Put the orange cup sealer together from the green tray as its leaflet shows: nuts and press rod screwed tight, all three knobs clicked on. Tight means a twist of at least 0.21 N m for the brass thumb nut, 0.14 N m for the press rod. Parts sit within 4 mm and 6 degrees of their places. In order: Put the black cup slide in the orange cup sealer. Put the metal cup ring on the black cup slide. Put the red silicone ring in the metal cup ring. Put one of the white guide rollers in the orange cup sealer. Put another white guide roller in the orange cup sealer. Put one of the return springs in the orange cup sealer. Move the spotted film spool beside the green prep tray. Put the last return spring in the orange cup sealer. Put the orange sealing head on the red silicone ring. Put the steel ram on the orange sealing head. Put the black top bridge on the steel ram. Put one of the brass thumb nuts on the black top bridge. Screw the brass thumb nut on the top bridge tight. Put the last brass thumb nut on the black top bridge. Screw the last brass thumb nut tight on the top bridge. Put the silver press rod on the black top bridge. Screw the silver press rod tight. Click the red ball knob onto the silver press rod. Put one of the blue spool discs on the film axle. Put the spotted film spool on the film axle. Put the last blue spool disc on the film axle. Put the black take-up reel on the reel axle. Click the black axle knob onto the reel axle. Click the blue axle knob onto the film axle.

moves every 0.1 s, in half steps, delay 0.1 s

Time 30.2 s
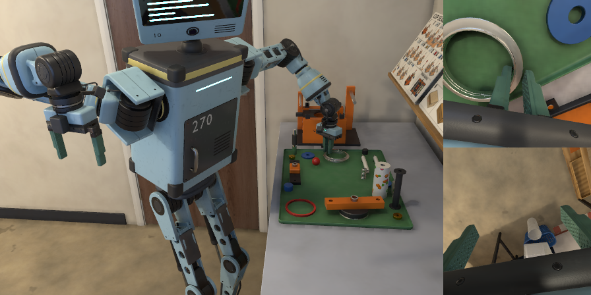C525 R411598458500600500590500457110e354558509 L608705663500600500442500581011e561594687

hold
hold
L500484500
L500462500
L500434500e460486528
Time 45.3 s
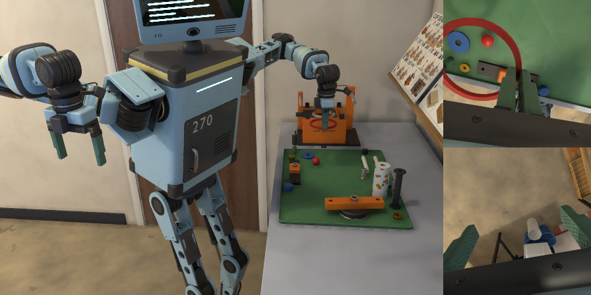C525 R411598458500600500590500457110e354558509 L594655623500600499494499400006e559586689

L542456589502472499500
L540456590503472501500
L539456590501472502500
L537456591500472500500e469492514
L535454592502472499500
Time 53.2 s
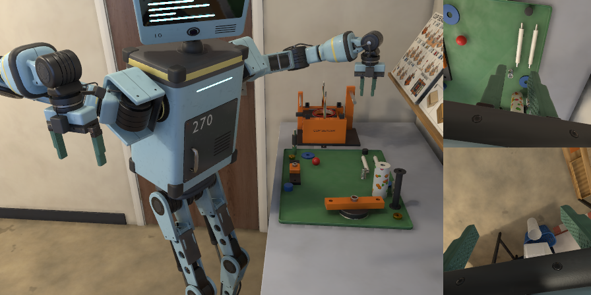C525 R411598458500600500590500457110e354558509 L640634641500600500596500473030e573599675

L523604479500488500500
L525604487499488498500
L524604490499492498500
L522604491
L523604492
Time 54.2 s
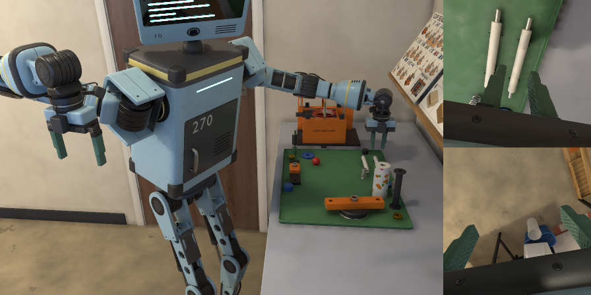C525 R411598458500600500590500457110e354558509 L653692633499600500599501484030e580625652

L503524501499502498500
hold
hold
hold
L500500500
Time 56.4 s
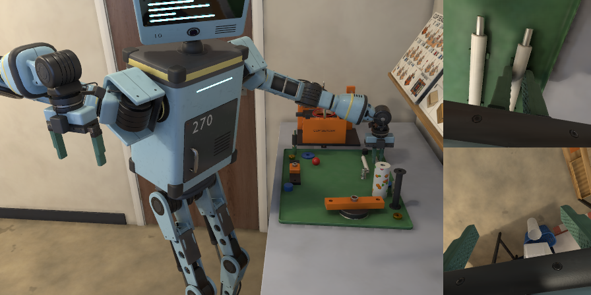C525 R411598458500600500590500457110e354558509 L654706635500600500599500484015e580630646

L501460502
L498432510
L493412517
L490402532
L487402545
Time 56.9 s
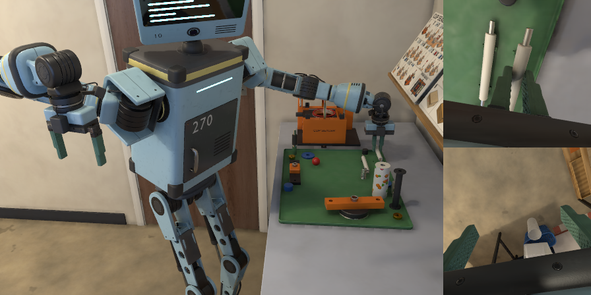C525 R411598458500600500590500457110e354558509 L653690637501600500599499483015e579624655

L484404556
L482406561501500502500
L483410566
L483414567
L481416571
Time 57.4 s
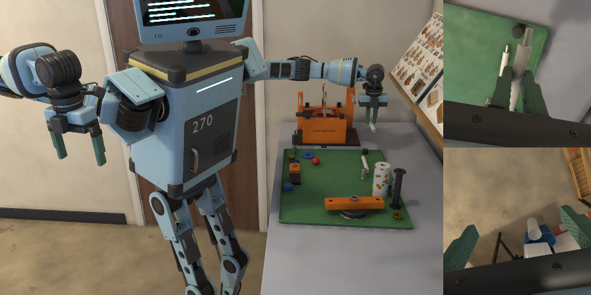C525 R411598458500600500590500457110e354558509 L649664654501600501599499483015e574609671

L478420575
L479426581
L477432585
L475442590
L474452597
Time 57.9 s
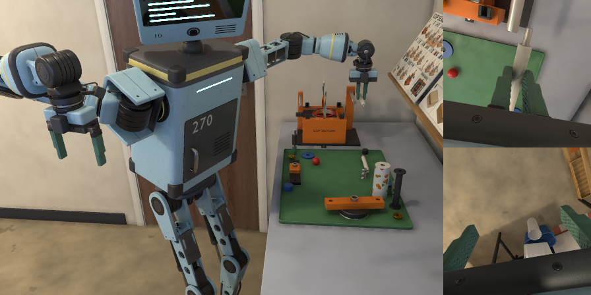C525 R411598458500600500590500457110e354558509 L643644675501600501599499483015e567585682

L474472602502500499500
L473490604
L471512603
L472532598
L479560581
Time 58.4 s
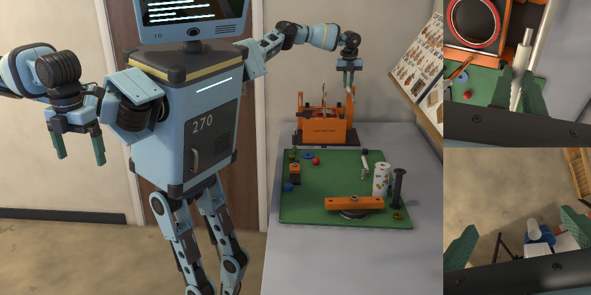C525 R411598458500600500590500457110e354558509 L636641703501600501599499483015e561575685

L485582558
L493590533
L497586515
L498566505
L498542501
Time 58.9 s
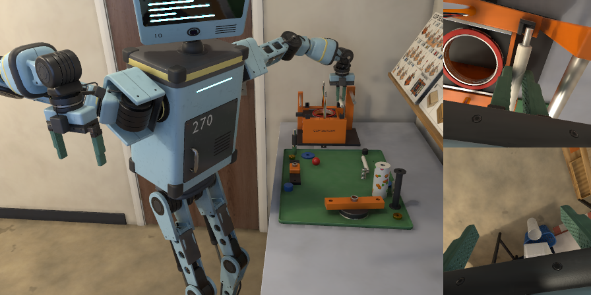C525 R411598458500600500590500457110e354558509 L633663714501600501599499483015e564586684

L500518500
L500504500
hold
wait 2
L501502497
L501504497
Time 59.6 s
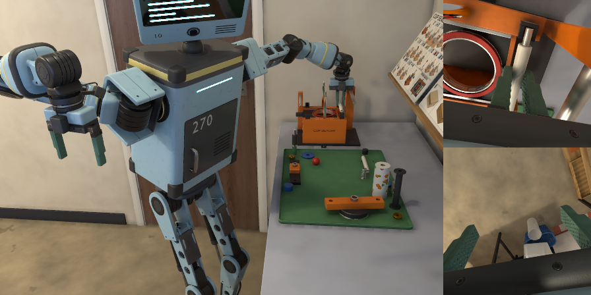C525 R411598458500600500590500457110e354558509 L633667714501600502599499483015e565589684

L501508497
L500508500
L500510500
L500510500
L500510500
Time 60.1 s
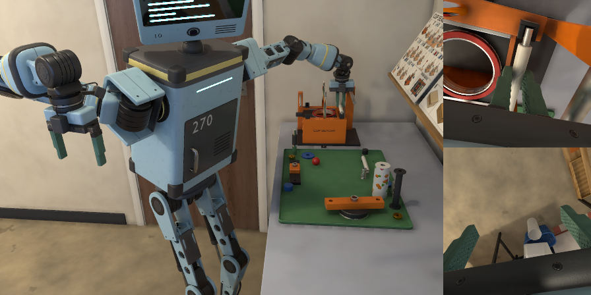C525 R411598458500600500590500457110e354558509 L633669714501600502599499483015e566590683

L500508500
L500510500
L500510500
L500510500
L500506500
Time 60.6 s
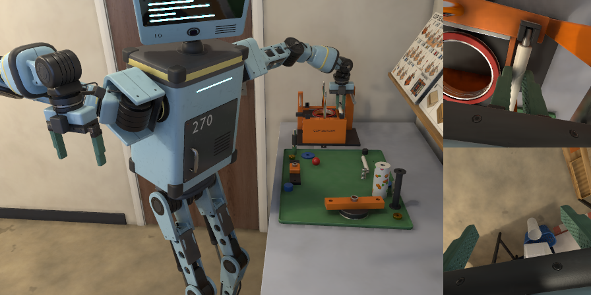C525 R411598458500600500590500457110e354558509 L633672714501600501599499483015e566592683

L500506500
hold
L500500500500500500500
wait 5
L500500500501500502511
hold
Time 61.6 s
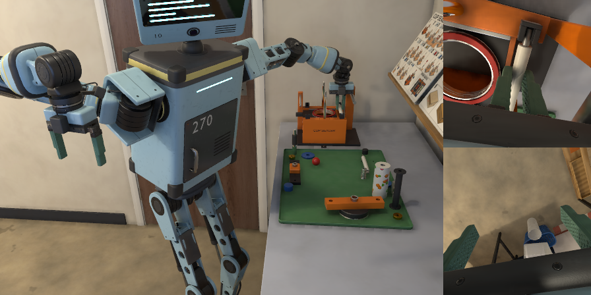C525 R411598458500600500590500457110e354558509 L633672714501600501599499483015e566593683

hold
hold
hold
L500486500
L500468500
L501440497
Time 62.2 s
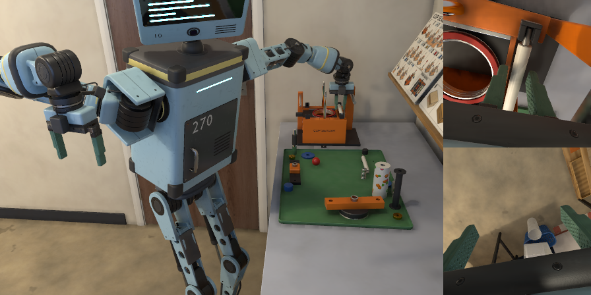C525 R411598458500600500590500457110e354558509 L633670714501600501599499483026e566591683

L501418493500500500504
L500404482
L501402468
L504424448
L508454430
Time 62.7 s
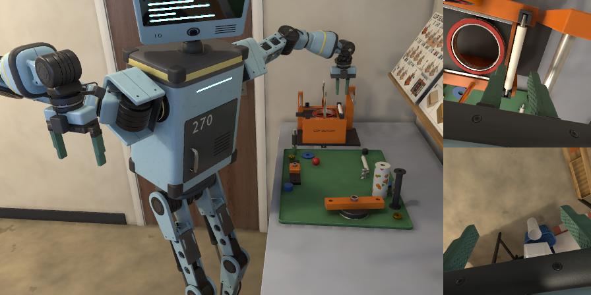C525 R411598458500600500590500457110e354558509 L634647709501600502599499484030e561575685

L510484411
L510504400
L512518394498500501500
L512524394
L511532397
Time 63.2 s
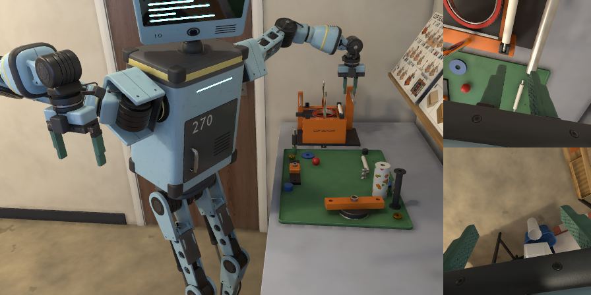C525 R411598458500600500590500457110e354558509 L636645686501600502599500483030e561572684

L511536397
L510542400e523558492
L511546401
L512550403
L510554407
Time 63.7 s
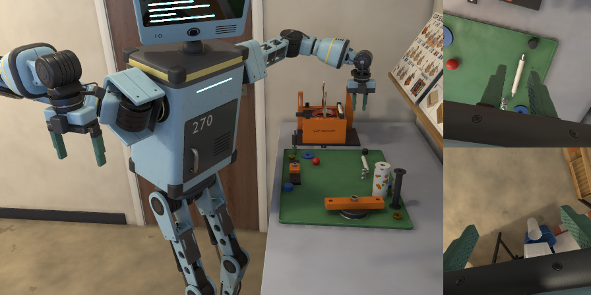C525 R411598458500600500590500457110e354558509 L639655658500600501599500484030e567585681

L509568418
L508582433
L505594450
L503602467
L501600481498502501500
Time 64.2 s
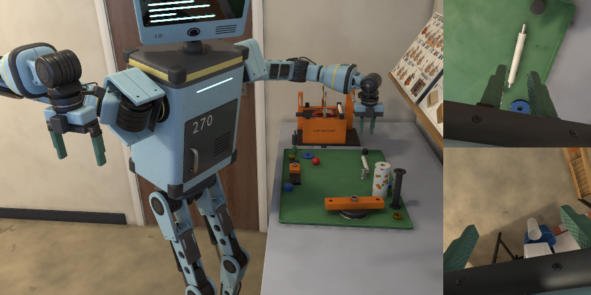C525 R411598458500600500590500457110e354558509 L641675638500600501599500484030e573612672

L500590491
L500568496
L500546500
L501522502
L498508501
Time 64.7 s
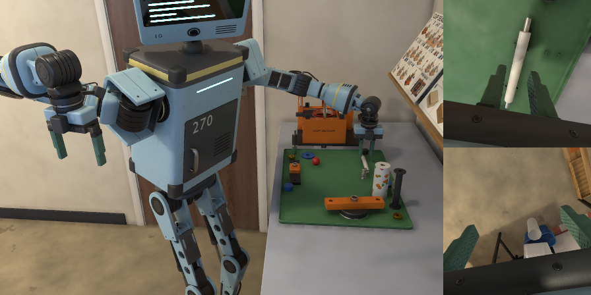C525 R411598458500600500590500457110e354559509 L641696635499600500599501483030e573623666

hold
hold
L504508507
L504520512499500498500
L503528510
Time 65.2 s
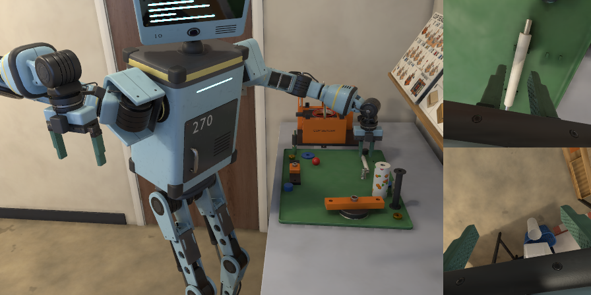C525 R411598458500600500590500457110e354558509 L641698636499600500599501483030e573624665

L502532504
L500530500
L500522500
L500510500
L500504500
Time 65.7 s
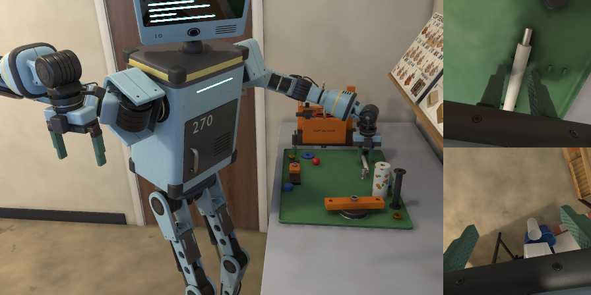C525 R411598458500600500590500457110e354558509 L642706637500600500599500483030e573628663

hold
L500500500500500500477
hold
hold
hold
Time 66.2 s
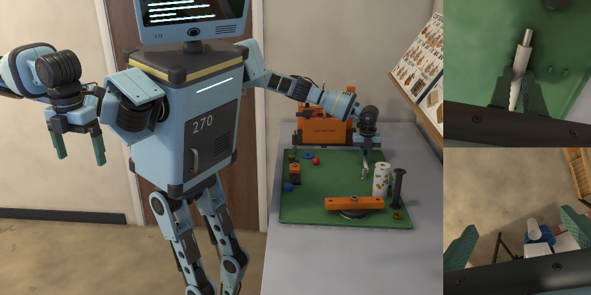C525 R411598458500600500590500457110e354558509 L642706637500600500599500483015e573628663

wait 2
L500482500
L500462500
L495434507500502500500
L483412516
L471402531500504500500
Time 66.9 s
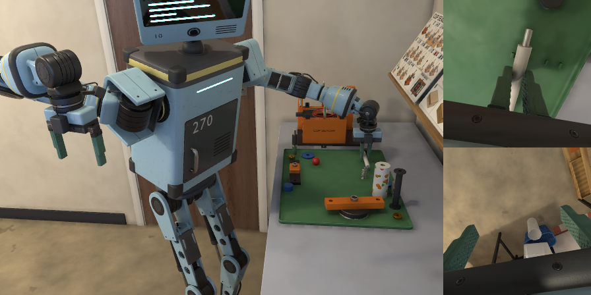C525 R411598458500600500590500457110e354558509 L641698637500600500598500482015e573623667

L462406540500506500500
L457416543499506503500
L454428542499504503500e488344529
L453434545499504503500e481344510
L452436550e471364504
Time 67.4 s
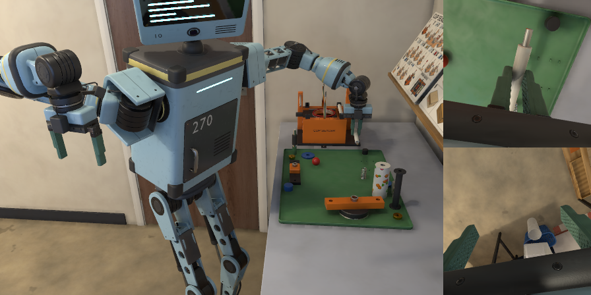C525 R411598458500600500591500457110e354558509 L632675647501600501598499478015e569590681

L458450545
L471464531500500500500
L484482517
L495494507
hold
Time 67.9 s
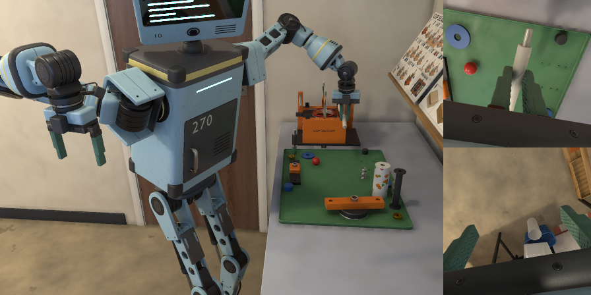C525 R411598458500600500590500457110e354558509 L622663656501600501597499476015e562567681

hold
hold
B502497505
B508491518
B515483535
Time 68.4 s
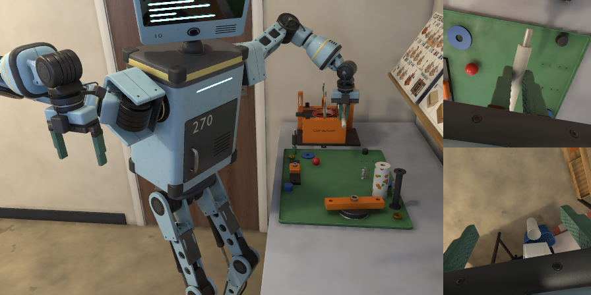C525 R412598457500600500591500458110e355558508 L621663658500600501597500478015e562567681

B521477550
B525473557
B525473558
B522476552
B517481540
